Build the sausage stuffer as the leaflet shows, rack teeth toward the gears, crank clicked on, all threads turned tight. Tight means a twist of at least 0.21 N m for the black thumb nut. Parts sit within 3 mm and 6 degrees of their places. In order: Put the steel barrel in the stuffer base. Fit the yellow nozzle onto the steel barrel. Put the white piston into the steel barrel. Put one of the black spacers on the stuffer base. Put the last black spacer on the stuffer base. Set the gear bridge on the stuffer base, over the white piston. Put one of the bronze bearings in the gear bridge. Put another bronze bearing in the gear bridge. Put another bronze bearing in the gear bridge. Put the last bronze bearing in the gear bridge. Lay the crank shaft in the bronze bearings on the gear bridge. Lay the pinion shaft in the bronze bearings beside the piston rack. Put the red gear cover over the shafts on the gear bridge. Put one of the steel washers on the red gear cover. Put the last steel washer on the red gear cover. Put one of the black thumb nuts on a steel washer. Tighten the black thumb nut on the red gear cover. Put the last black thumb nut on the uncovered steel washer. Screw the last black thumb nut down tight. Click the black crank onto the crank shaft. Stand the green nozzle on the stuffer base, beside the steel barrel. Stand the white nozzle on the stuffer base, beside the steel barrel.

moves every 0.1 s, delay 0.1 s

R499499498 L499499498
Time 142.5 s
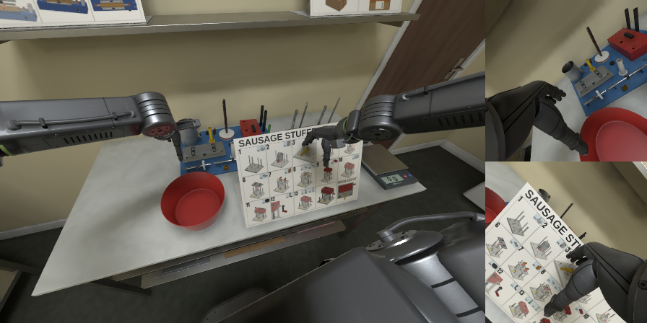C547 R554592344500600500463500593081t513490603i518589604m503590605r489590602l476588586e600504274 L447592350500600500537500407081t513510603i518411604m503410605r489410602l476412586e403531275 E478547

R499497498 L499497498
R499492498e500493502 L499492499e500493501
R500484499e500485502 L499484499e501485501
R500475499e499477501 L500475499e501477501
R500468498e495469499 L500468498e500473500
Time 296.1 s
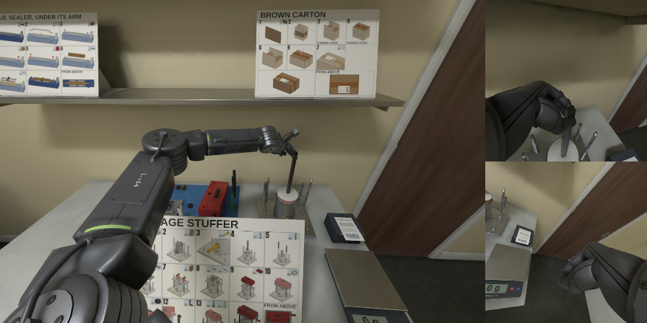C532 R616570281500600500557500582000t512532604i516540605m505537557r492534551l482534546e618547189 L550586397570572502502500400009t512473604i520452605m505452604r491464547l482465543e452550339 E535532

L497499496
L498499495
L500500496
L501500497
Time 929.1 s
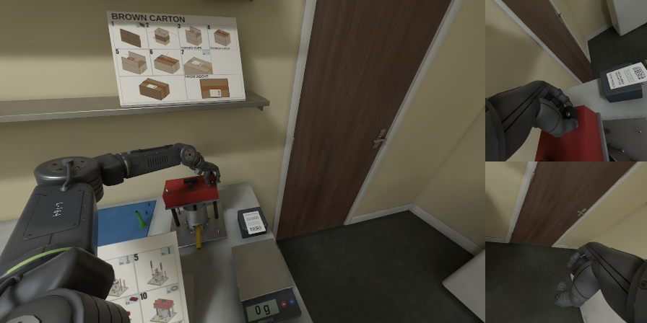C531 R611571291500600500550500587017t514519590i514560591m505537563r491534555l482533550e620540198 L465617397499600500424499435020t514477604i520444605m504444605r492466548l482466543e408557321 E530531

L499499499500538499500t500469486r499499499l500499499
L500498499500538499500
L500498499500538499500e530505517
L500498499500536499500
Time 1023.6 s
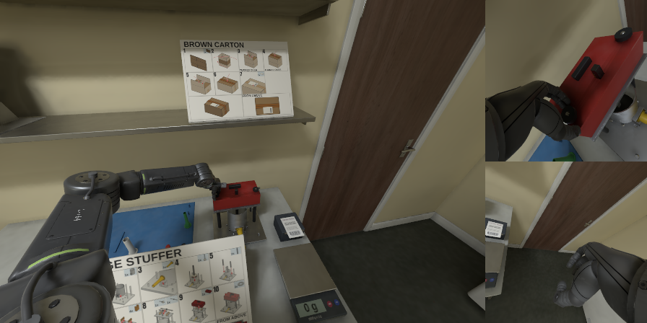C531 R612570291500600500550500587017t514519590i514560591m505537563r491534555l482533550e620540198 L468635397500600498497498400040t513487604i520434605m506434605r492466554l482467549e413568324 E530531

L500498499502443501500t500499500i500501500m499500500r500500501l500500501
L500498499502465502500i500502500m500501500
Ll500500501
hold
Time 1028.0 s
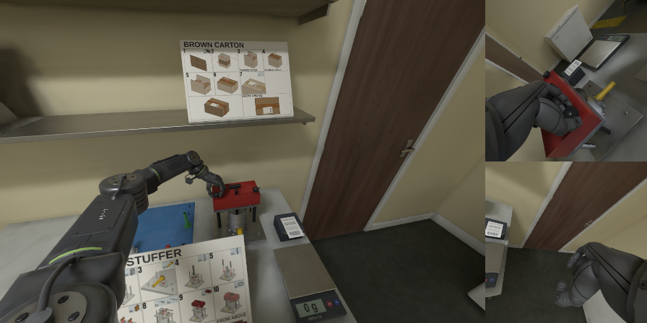C531 R611571291500600500550500587017t514519590i514560591m505537563r491534555l482533550e619540198 L468635397500600500400500494024t521479604i520442605m505443604r491464547l482465543e425574329 E530531

Lt498504500i500496500m500496500
Lt495507500i500494500m500495501r500500501l501502502
Lt494505500i500496500m501495501r500502505l500502505
Lt495503500r500501504l500501503
L500499498t497500500r500501505l500500502
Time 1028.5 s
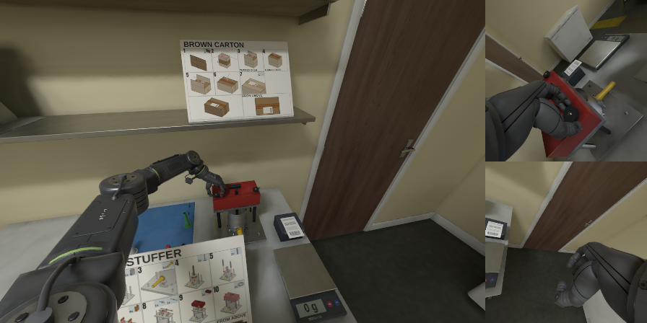C532 R611571291500600500550500587017t514519590i514560591m505537563r491534555l482533550e619540198 L468635397500600500400500494035t517485604i520436605m505438605r491465549l482467545e425574329 E530531

Lt498500500r500501504l501500501
hold
Lr500500502l501500501
Ll500500501
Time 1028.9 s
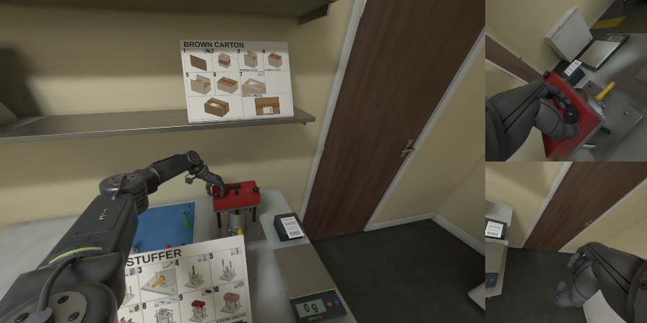C532 R611571291500600500550500587017t514519590i514560591m505537563r491534555l482533550e619540198 L468635397500600500400500494036t513485604i520436605m506437605r491466555l482467548e425574329 E530531

Ll500500501
Ll500500501
Ll500500501
Ll500500502
L500499498
hold
Ll501500500
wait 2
L500499498t499503500i500497500m500497500
L500499498500495500500
L500499498500476501500
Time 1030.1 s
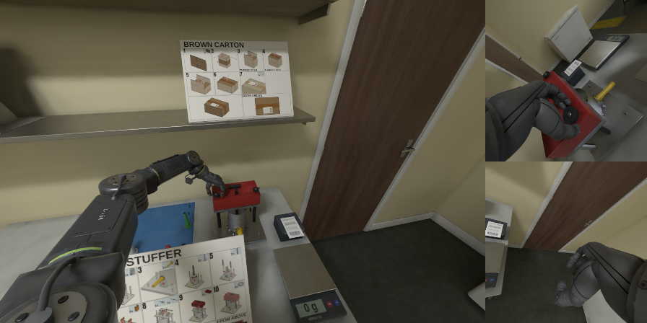C532 R611571291500600500550500587017t514519590i514560591m505537563r491534555l482533550e619540198 L468635397500600500400500494037t513486604i520436605m506436605r491466555l482467550e425574329 E530531

L499499498500454501500t500501500
L499499497501442500500
L500497497502440499500
L502497497502442498500e481482490
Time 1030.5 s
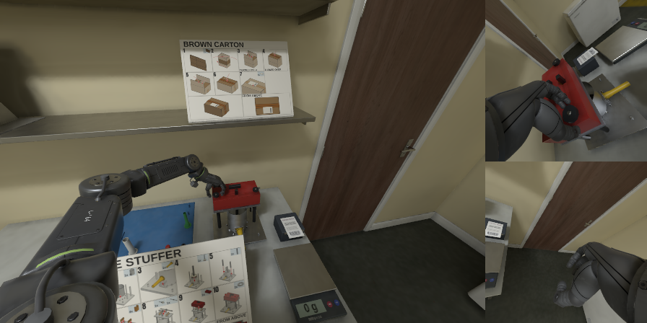C532 R611571291500600500550500587017t514519590i514560591m505537563r491534555l482533550e619540198 L467635397497600499410497457042t512488604i520433605m506434605r491466555l482467550e415571325 E530531

L503498497502443498500
L503498498502443498500
L502498499502438498500
L501497501502433499500t500498500i500502500m500502500
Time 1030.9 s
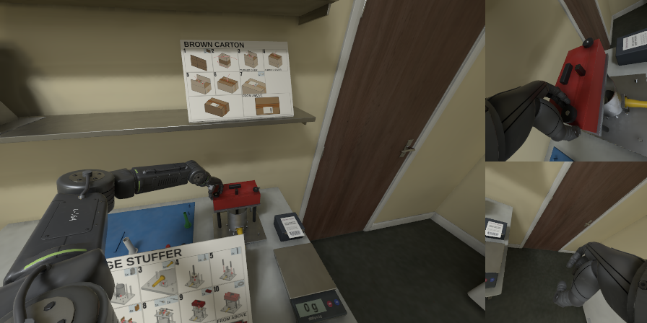C531 R612570291500600500550500587017t514519590i514560591m505537563r491534555l482533550e620540198 L468635396498600498454497411042t513488604i520433605m506434605r491466555l482467550e411566322 E530531

L500497501502428500500t500496500
L500498501502427501500t501486498i500507499m500506498r500500499l500500499
L500498500502443501500t500499500i500501500m500501500r500500501l500499500
L500498499502465502500i501500500l500500501
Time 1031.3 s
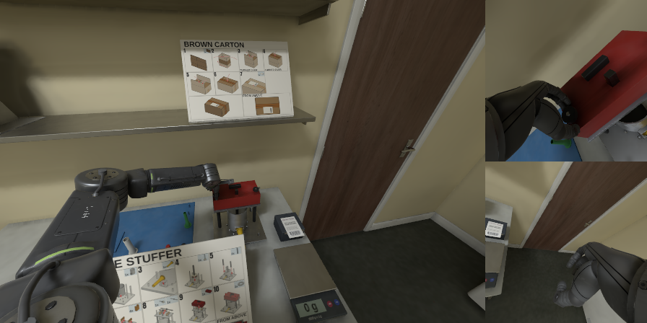C531 R612570291500600500550500587017t514519590i514560591m505537563r491534555l482533550e620540198 L468635397501600498527498404034t513483604i520436605m506437605r491466555l482467550e418568327 E530531

Li500498500r500500501l500500501
hold
hold
hold
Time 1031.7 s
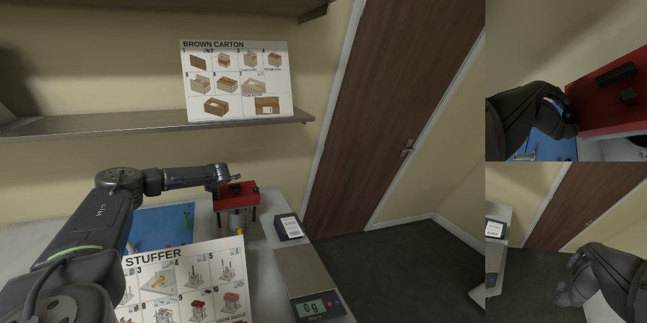C532 R611570291500600500550500587017t514519590i514560591m505537563r491534555l482533550e619540198 L468634396500600500555500416036t512485604i520436605m506436605r491466556l482467551e423569329 E530531

Lt500495500i500504500m500505500
L500500499500501500500
L500499499500502500500t500495500i500504500m500505500
Lt500496500i500504500m500505500
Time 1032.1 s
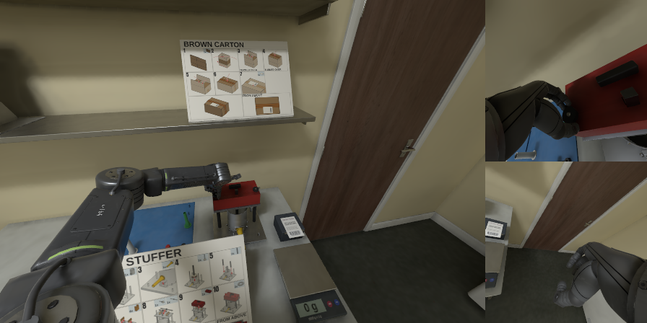C531 R611570291500600500550500587017t514519590i514560591m505537563r491534555l482533550e619540198 L468634397500600500555500416030t513482604i520439605m506440605r491466556l482467551e424570329 E530531

L499499499500502500500t500496500i500504500m500505500
L500499499500503500500t500501500i500504500m500500499
L500499498500513500500i500504500m500499499e494496498
L500499498500523499500t500492498i500502499m499505498r500500499l500500499
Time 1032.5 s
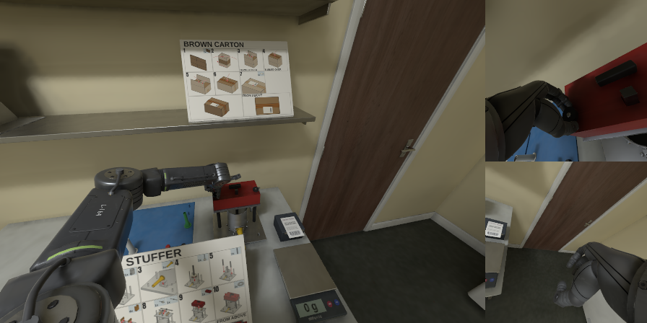C531 R611570291500600500550500587017t514519590i514560591m505537563r491534555l482533550e619540198 L468634397500600500553500415025t513481605i520443605m506442606r491466556l482467551e423569329 E530531

L500499498500532499500t502480495i499508498m499511497r500500497l501500498
L499499498500535499500t502475492i499511496m499514495
L500499498500536500500i499512496l501500498
L500499499500537500500t499476491i498512496m500513495r500500498l501500498
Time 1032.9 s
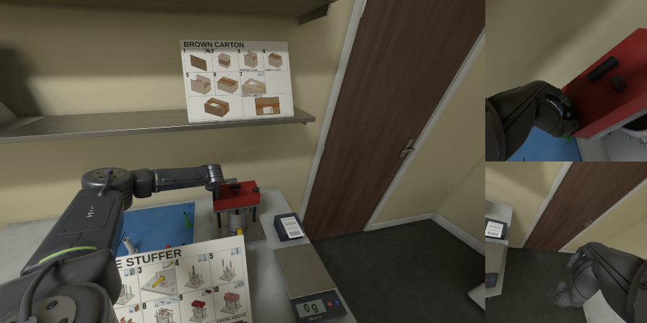C532 R611571291500600500550500587017t514519590i514560591m505537563r491534555l482533550e620540198 L468634396500600500526500403022t515478604i520444605m504444605r491466554l482467549e418568326 E530531

L500499499500537500500t498474490i498513496m501514494r500500498
L500499499500537499500t497471488i498515496m501515494r500500498l500500498
L500499498500537499500t495470487i498516495r500500498l500500498
L501499498500536499500t492471487m500514494r500500498
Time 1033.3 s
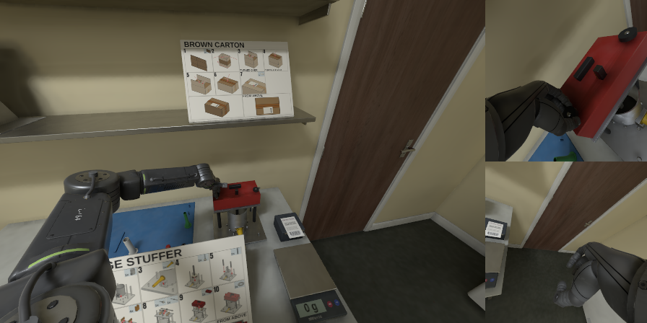C531 R612570291500600500550500587017t514519590i514560591m505537563r491534555l482533550e620540198 L468635397499600499485499401019t520476604i519444605m505446604r492466552l483467547e412567323 E530531

L501499498501530500500r500500498l500500498e497496498
L501499498501523500500t489472487i499517494r500499498
L501499498501517500500
L501499498500500500500t487471487r500499498l500499499
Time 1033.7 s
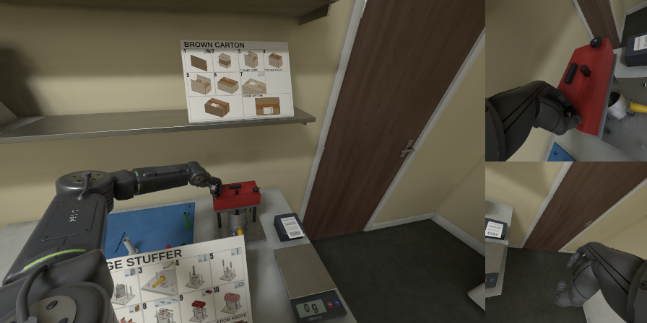C532 R612571291500600500550500587017t514519590i514560591m505537563r491534555l482533550e620540198 L468635396500600500453500412017t522475604i518444605m504447604r492466549l482467544e410567322 E530531

Lt486471486
hold
Lt485471486i499516494r500499499l500499499
hold
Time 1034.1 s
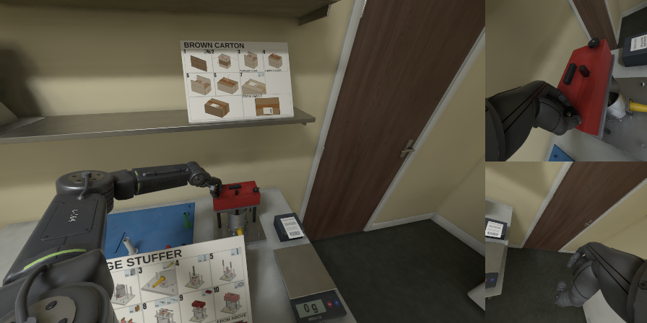C532 R612571291500600500550500587017t514519590i514560591m505537563r491534555l482533550e620540198 L468635397500600500453500412017t522476604i519444605m504447605r492465548l482466543e410567322 E530531

Lt487472487i499515495
Lt494486496i500507498m500506498
Lt501500500i500499500m500500501r500501500l500501501
L500499498t500501500m500499500
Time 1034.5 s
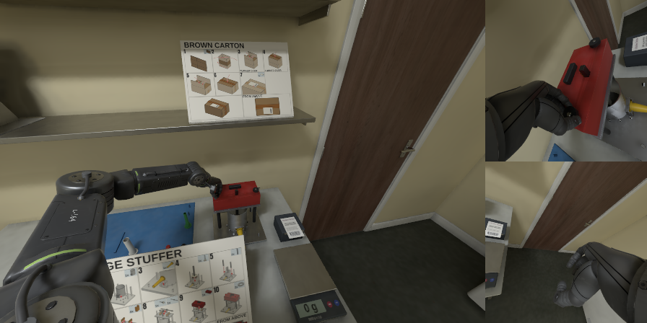C532 R612571291500600500550500587017t514519590i514560591m505537563r491534555l482533550e620540198 L468635397500600500453500412018t522476604i519444605m504446605r492464547l482465543e411567322 E530531

Lt499501500i500498500m501498500
Lt498502500i500498500m500498499
Lt498503500i500497500m500497500
Lt495509500i500494500m500492500r500500503l501500503
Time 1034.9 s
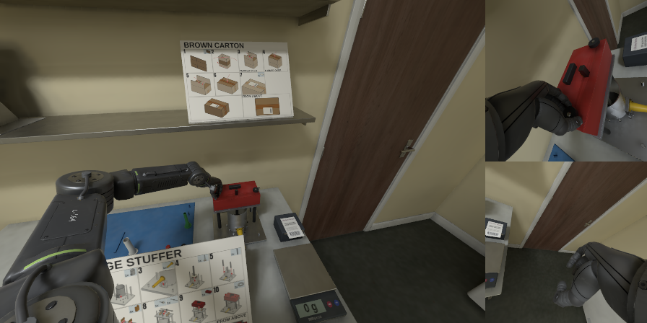C532 R611571291500600500550500587017t514519590i514560591m505537563r491534555l482533550e620540198 L468635397500600500453499412023t522478604i519441605m504443605r492465547l481466543e410567322 E530531

Lt493507500i500496500m501491500r500501503
Lt493504500i501498500m501495500r500501506
Lm501499500l500501503
Ll500501504
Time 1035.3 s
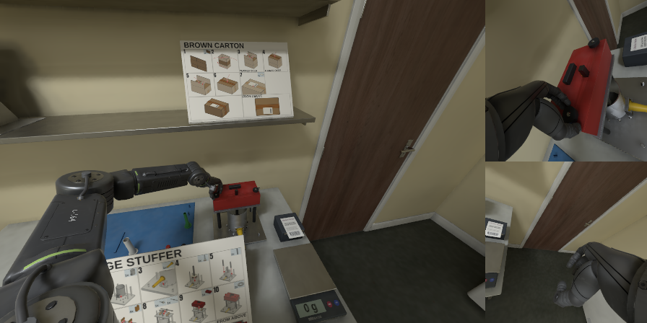C531 R612571291500600500550500587017t514519590i514560591m505537563r491534555l482533550e620540198 L468635397500600500453499412036t515485604i520437605m505435605r492466552l482466546e410567322 E530531

Lt499500500r500500502
hold
Lr500500501
Lt499500500r500500501
hold
L500497499
L500488499
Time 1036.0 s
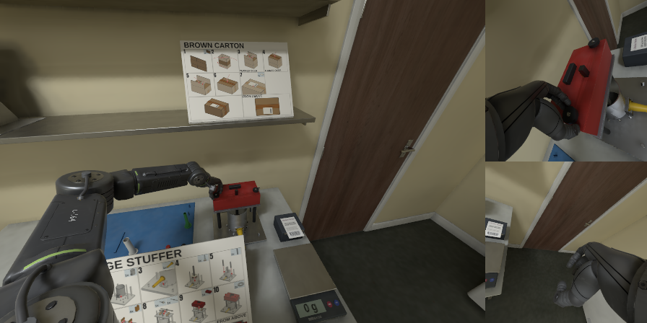C531 R611571291500600500550500587017t514519590i514560591m505537563r491534555l482533550e620540198 L468635397500600500453499412036t513485604i520437605m505436605r492467555l482467550e410567322 E530531

L503477500500499500500t500501500i500499500m500499500
L515468502500496500500
L531463505500492500500
L547465508501488500500i500499500
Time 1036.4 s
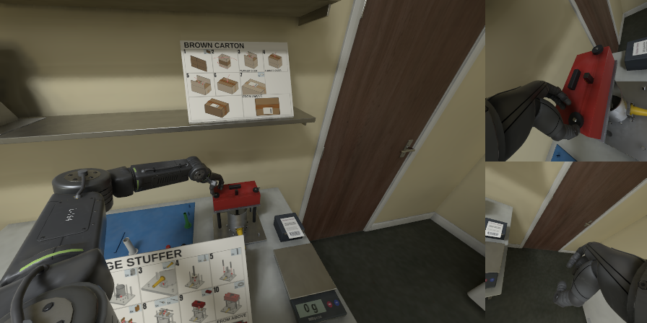C531 R612571291500600500550500587017t514519590i514560591m505537563r491534555l482533550e620540198 L470628397500600499455499411037t513486604i520436605m505435605r492467555l482467550e410565322 E530531

L558471511501484500500
L566482512501482500500
L569493513501481500500
L569506513501481500500e571504523
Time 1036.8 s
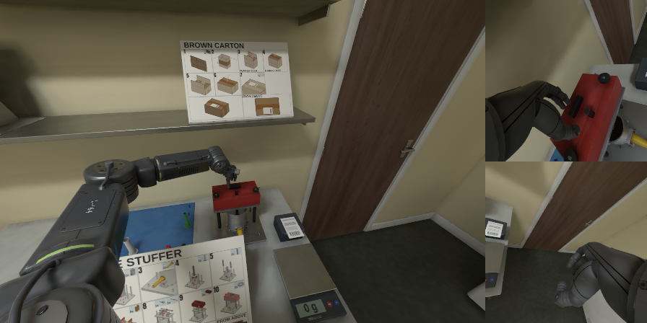C531 R612571291500600500550500587017t514519590i514560591m505537563r491534555l482533550e620540198 L488620401500600500471500404038t513486604i520435605m505435605r492467555l482467550e422564329 E530531

L566515512501482500500
L558519510501485500500
L546518507501488500500
L529512503501492500500
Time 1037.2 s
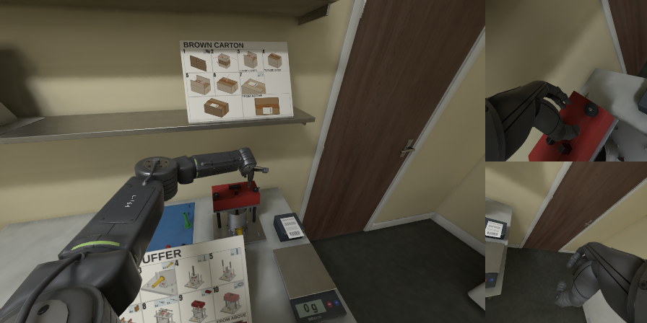C532 R611571291500600500550500587017t514519590i514560591m505537563r491534555l482533550e619540198 L509624405500600499489499401038t513486604i520435605m505435605r492467555l482467550e444566335 E530531

hold
hold
hold
hold
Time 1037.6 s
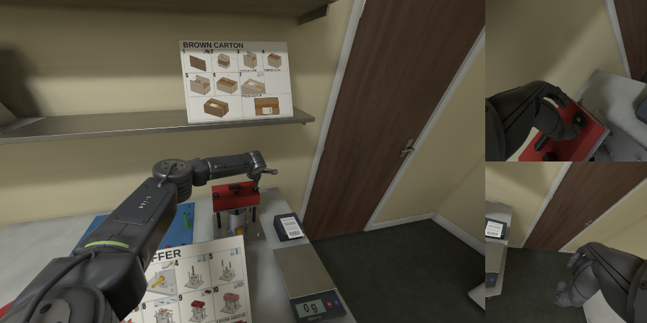C532 R611571291500600500550500587017t514519590i514560591m505537563r491534555l482533550e619540198 L514626406500600500495500400038t513486604i520435605m505435605r492467555l482467550e453568336 E530531

hold
hold
L500500500
L499500500
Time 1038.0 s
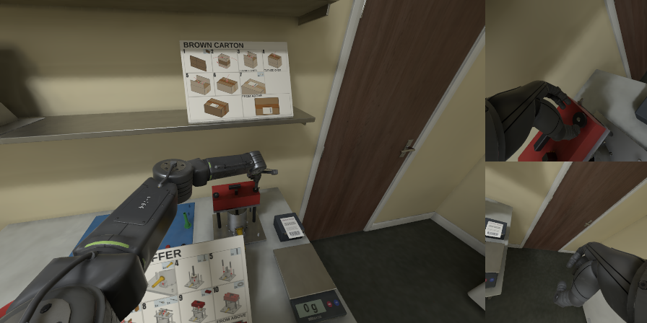C532 R611571291500600500550500587017t514519590i514560591m505537563r491534555l482533550e619540198 L514626406500600500495500400038t513486604i520435605m505435605r492467555l482467550e453568336 E530531

hold
hold
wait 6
L499507499
L499515498
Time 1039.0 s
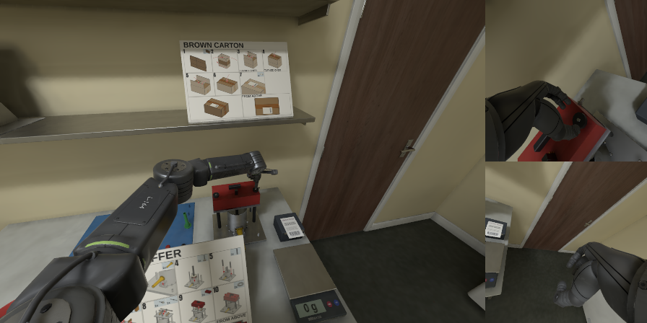C532 R611571291500600500550500587017t514519590i514560591m505537563r491534555l482533550e619540198 L514627406500600500495500400038t513486604i520435605m505435605r492467555l482467550e454568336 E530531

L498521498
L498522497
L498516498
hold
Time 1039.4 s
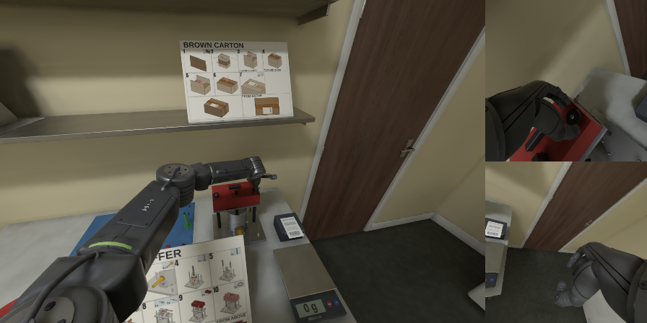C532 R611571291500600500550500587017t514519590i514560591m505537563r491534555l482533550e619540198 L514633406500600500495500400038t513486604i520435605m505435605r492467555l482467550e454571336 E530531

hold
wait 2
Lt500495500i500505500m500505500
L499499499500501500500
Li500505500m500505500
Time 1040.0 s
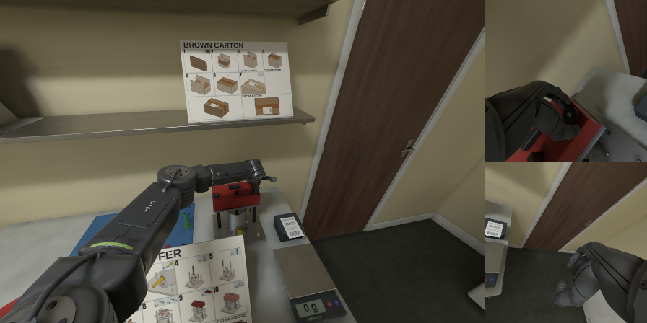C532 R611571291500600500550500587017t514519590i514560591m505537563r491534555l482533550e619540198 L514635406500600500495500400036t513485604i520436605m505436605r492467555l482467550e455572335 E530531

L499499499500502500500t500497500i500505500m500505500
Lt500497500i500505500m500505500
L499499499500503500500t500502500i500505500m500505500
L499499499500509500500t500502500i500503500m500505500
